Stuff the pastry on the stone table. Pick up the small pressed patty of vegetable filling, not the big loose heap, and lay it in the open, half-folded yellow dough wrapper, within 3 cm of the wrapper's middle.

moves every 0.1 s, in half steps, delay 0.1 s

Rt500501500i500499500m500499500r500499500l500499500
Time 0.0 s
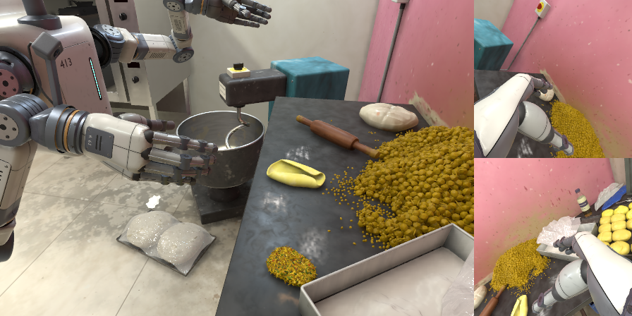C532 R481553351573533560564499423096t515488623i521606624m504606625r487607622l472604602e392595337 L513523469582527449448494415096t515512623i521394624m504394625r487393622l472396602e449554521

R507506498493496502500t500503501r500497500l500498501
R518516498482490502500t500505501i500497501m500498500
R532526497469482502500t500502501m500497500l500497502
R544534496456476504500l500498501
R554540497446470506500l501500500
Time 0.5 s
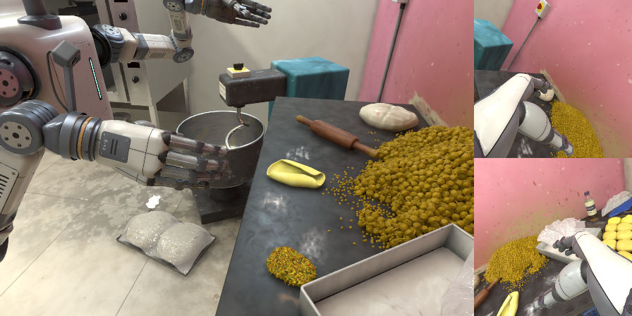C532 R486557351566545560572487431096t515492624i521603625m504604625r487604622l472602604e391593335 L513523469582527449448494415096t515512623i521394624m504394625r487393622l472396602e449554521

R561546498441466506500l500501500e531460463
R565548499438466506500e544462469
R568550502437464505500e551462476
R565550502437464505500e556466486
R562554502437464505500e559472497
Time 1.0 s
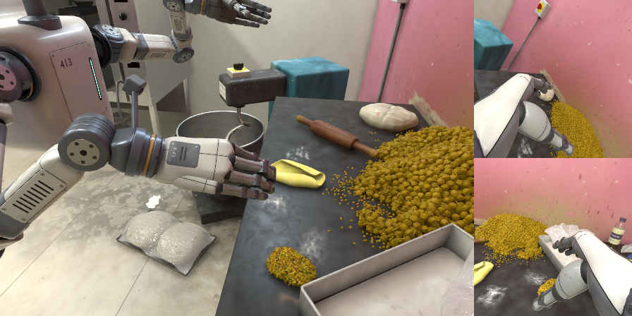C532 R503573350544581540590462478096t515491624i521602625m504603625r487604622l472602604e404580325 L513523469582527449448494415096t515512623i521394624m504394625r487393622l472396602e449554521

R553550504442468504500
R541544505452474503500e540478501
R536540505458478502500e529464489
R531538504460480502500e521440473
R524532503469482502500e515426468
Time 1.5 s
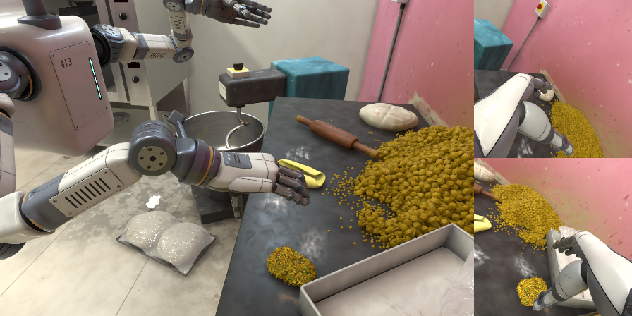C532 R514585350535593513592464515096t515491624i521602625m504603625r487604622l472602604e413574324 L513523469582527449448494415096t515512623i521394624m504394625r487393622l472396602e449554521

R516530501475484501500e510422471
R514530499475486501500e517422481
R514530499475486501500e522428490
R514532499473484503500e530432500
R513536498470484503500e530436506
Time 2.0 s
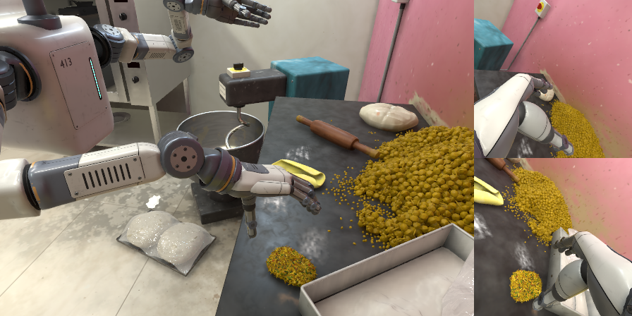C532 R518593349532594493589472536096t515491624i521602625m504603625r487604622l472602604e418554318 L514523469582527449448494415096t515512623i521394624m504394625r487393622l472396602e449554521

R513540498469484502500e536446514
R511542499469482502500e538454518
R510544495468482503500e537464522 Le500500500
R510548495466482505500e538482526
R508548497472484504500e528492523
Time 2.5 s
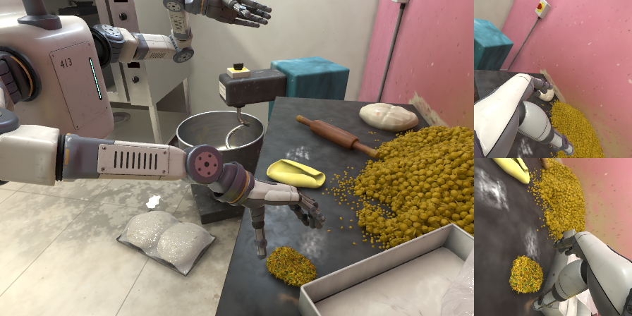C532 R522604347533590471582488556096t515491624i521602625m504603625r487604622l472602604e428540322 L513523469582527449448494415096t515512623i521394624m504394625r487393622l472396602e449554521

R506538497e521500516
R501524496e507502507
R499510499500500500500
R500502500
hold
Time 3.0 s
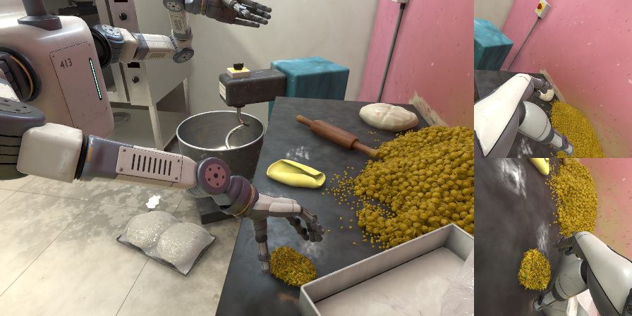C532 R523611347534587465579494561096t515491624i521602625m504603625r487604622l472602604e432540326 L513523469582527449448494415096t515512623i521394624m504394625r487393622l472396602e449554521

hold
R500504500t500503501i500499500r500495500l500497502
R501508499500498500500t500507502i500497501m500498500
R503510497t500502500i500499500m500499500
R503510497500498500500t500505501i500498501m500498500e506498505
R501512499500496500500t500504501i500497501e507496507
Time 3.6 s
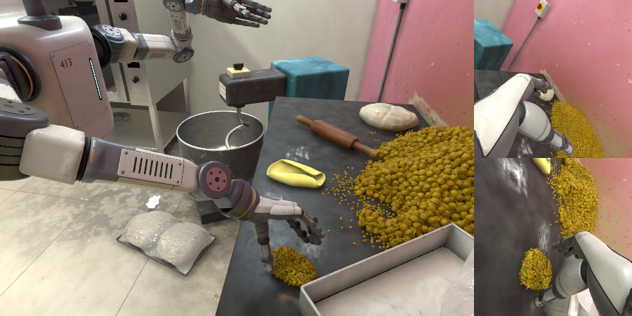C532 R523613346534587465578494562089t515496625i521599626m504602625r488599622l472599605e433540327 L513523469581527449448494415096t515512623i521394624m504394625r487393622l472396602e449554521

R501510499t500505501e506496505
R500510497500498500500e506496505
R501510499500498500500
R501510499500496500500
R501512499t500494498i500503499m500498500
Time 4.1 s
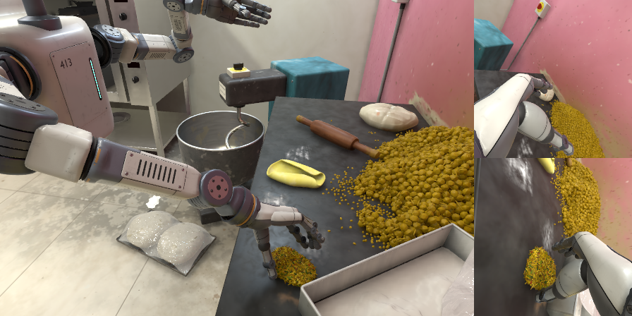C532 R523616346535587466576494564083t515501626i521598627m504601625r488599622l472599605e435539328 L513523469582527449448494415096t515512623i521394624m504394625r487393622l472396602e449554521

R501510499i500501499
R500512500i500501499m500498500
R501512499
R500512500e506500505
R500512500i500504498e506500505
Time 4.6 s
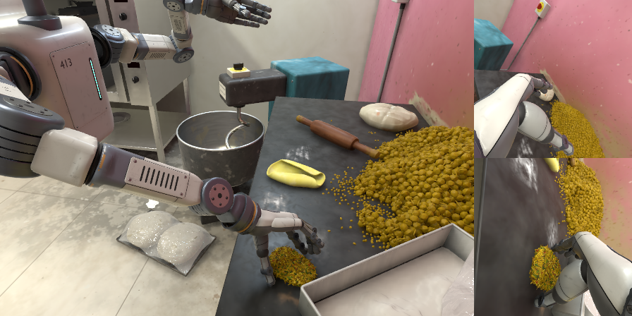C532 R524619345535587467576494565087t515495624i521595627m504599625r488599622l472599605e436541329 L514523469581527449448494415096t515512623i521394624m504394625r487393622l472396602e449554521

R500512500t500503501i500508498m500499500e504506504
R500500500t501508501i500506498m500498500e500498500
Rt502510502i500504499m500498500
hold
Ri500498501m500499500
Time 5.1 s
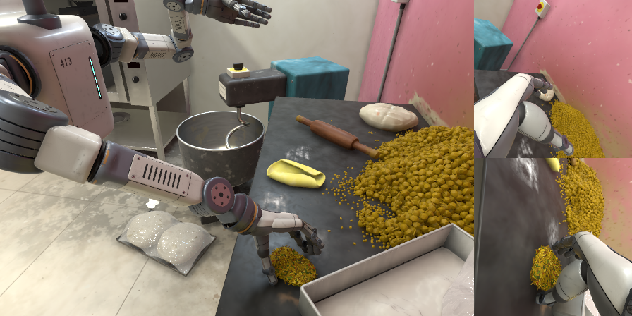C532 R524619345535587466576494565083t514501625i521601626m504597625r488599622l472599605e436540329 L513523469582527449448494415096t515512623i521394624m504394625r487393622l472396602e448554521

hold
hold
R500500500t501494499i500499499m500502500
R500498500t501500499i500501499m500494500r500494500l501496502
Rt501507499i500495499m500488500r500488500l501491504
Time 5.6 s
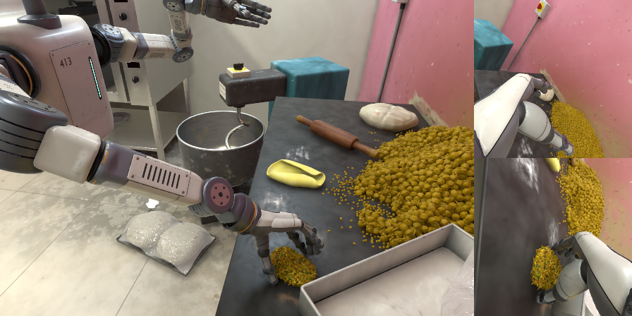C532 R524619346535587466576494565082t514500625i521596627m504597625r488599622l472599605e436540329 L513523469582527449448494415096t515512623i521394624m504394625r487393622l472396602e448554521

Rr500488500l501491504
Rt500510500m500488500r500488500l500489502
Rt500511500i500495499m500488500r500488500l500488501
Rt500511500i500492499m500488500r500488500l500490500
Rt500510500i500491500m500488500r500488500l500490500
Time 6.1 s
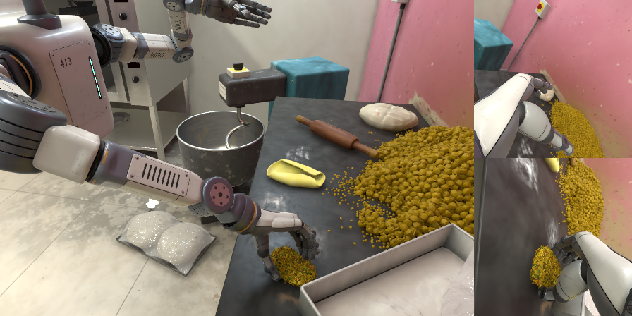C532 R524619346535587467576494565054t515513625i521587626m504578626r488578622l473580609e436540329 L513523469582527449448494415096t515512623i521394624m504394625r487393622l472396602e448554521

Rt500509500i500490500m500487500r500488500l500489500
Rt500510500i500488500m500487500r500488500l500490500
Rt500511500i501489500m500493499r500495500l500490500
R499500499t500505500i501488500m500492499r500496500l500495500
Rt500499499i500487499l500496500
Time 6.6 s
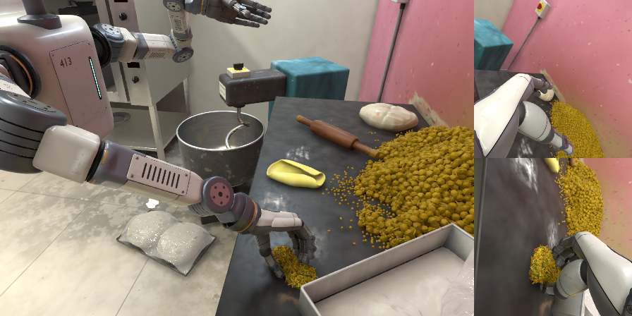C532 R524618346536587467576494565036t515520625i521575626m504567626r488564622l473565610e436540329 L513523469582527449448494415096t515512623i521394624m504394625r487393622l472396602e448554521

Rt500506498i500497499m500495498
Rt501514498i500497499m500495498r500498500
Ri500498499
hold
hold
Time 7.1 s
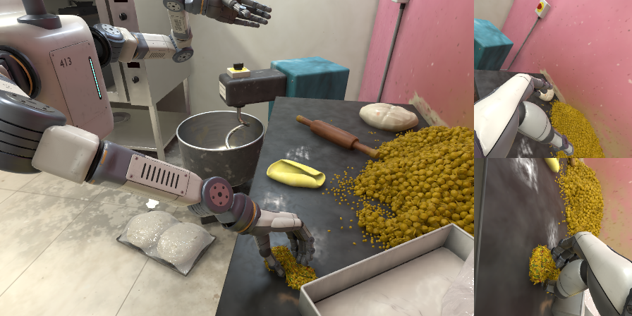C532 R524618345535587467576494565026t515526625i521571625m504564626r488561622l472564610e436540329 L513523469582527449448494415096t515512623i521394624m504394625r487393622l472396602e448554521

Rt500508498m501496499r500499500l500499500
Ri500496499
hold
Rm500496499l500499500
Rt500506499
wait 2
R500496500t500504499r500499500e507488507
R500490500i500498500l500499500
R501476501t500503499
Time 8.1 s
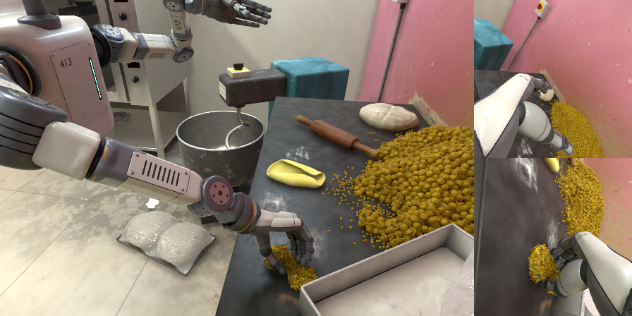C532 R524618346535587467576494565022t515528624i521569625m504561626r488560622l472562610e437538330 L514523469582527449448494415096t515512623i521394624m504394625r487393622l472396602e449554521

R501464501
R502456507t500503500
R502454510
R504460514t500502500
R504468517t500503500r500499500e507464517
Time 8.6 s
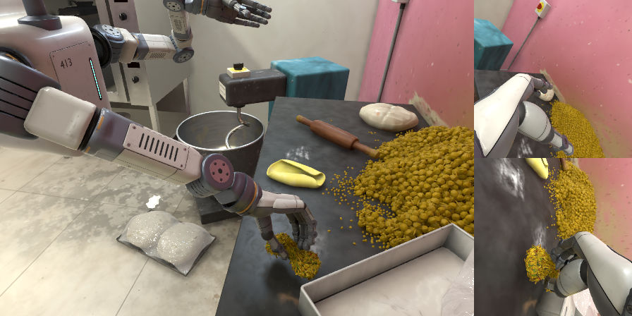C532 R524608347535587467576494565022t515528624i521569625m504561625r488560622l472561610e437530331 L514523469582527449448494415096t515512623i521394624m504394625r487393622l472396602e449554521

R502482510l500499500e505476512
Rt500503499
R500500500i500498500m500498500
Rt500503499
hold
hold
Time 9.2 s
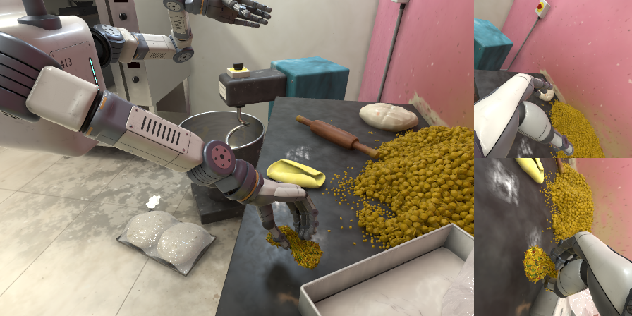C532 R524605349535587467576494565021t515528624i521569625m504560626r488559622l472560610e437525333 L514523469582527449448494415096t515512623i521394624m504394625r487393622l472396602e449554521

Rr500499500
Rm500498499
hold
hold
hold
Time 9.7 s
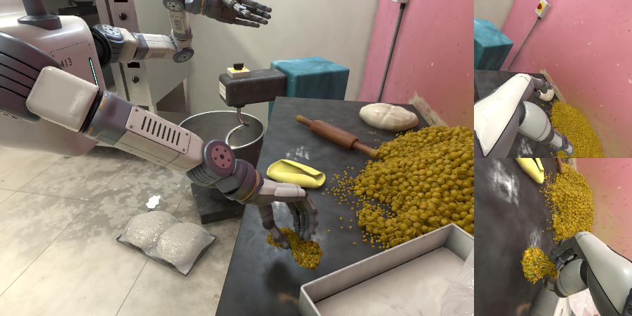C532 R524605349535587467576494565020t515529624i521568625m504559625r488558622l472560610e437525333 L513523469582527449448494415096t515512623i521394624m504394625r487393622l472396602e449554521

R500498503
R504494520500498500500
R508488542500496500500
R510484563500494500500
R511484574500492497500
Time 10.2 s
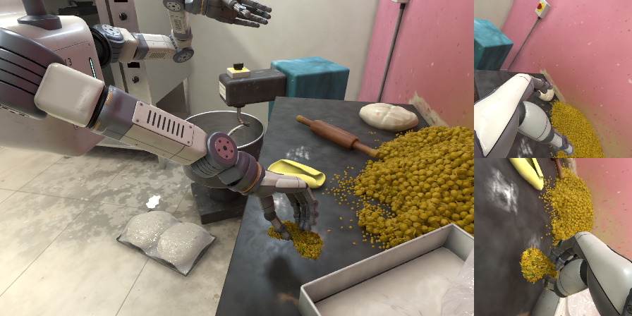C532 R526603357536587468574494567020t515529624i521568625m504559625r488558622l472560610e439524335 L514523469582527449448494415096t515512623i521394624m504394625r487393622l472396602e449554521

R513484587500492497500
R518482597499492499500l500499500
R517484601499490499500i500498500
R517486601500490500500t500503500
R516490598501490499500
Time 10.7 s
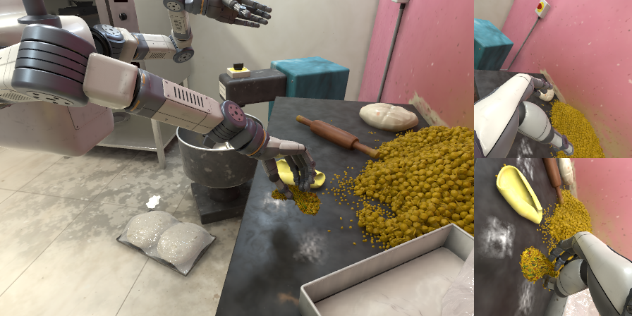C532 R530599382540587470568494573019t515529624i521568626m504559625r488558622l472560610e447525346 L513523469582527449448494415096t515512623i521394624m504394625r487393622l472396602e449554521

R517490601500490497500
R517494601499490499500t500503499i499498499m500498500r500499500l500499500
R517498601499492499500
R516502598500492497500
R515510591500492497500i500498500
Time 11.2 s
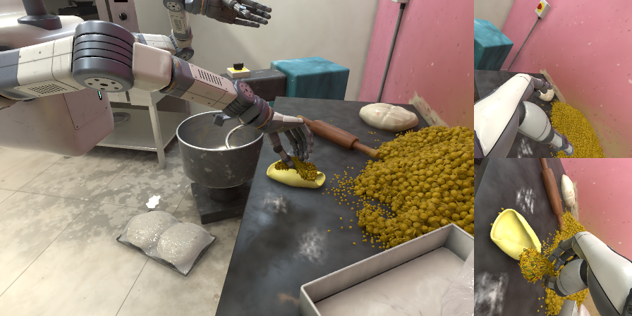C532 R534598407543586472563494578017t516530624i521567625m504558626r488557622l472559610e453526360 L514523469582527449448494415096t515512623i521394624m504394625r487393622l472396602e449554521

R512528573500492500500e516540554
R510542555500494500500e513562536
R506550529e508564518
R503552511e502558507 Le500502500
R501546501e500552500
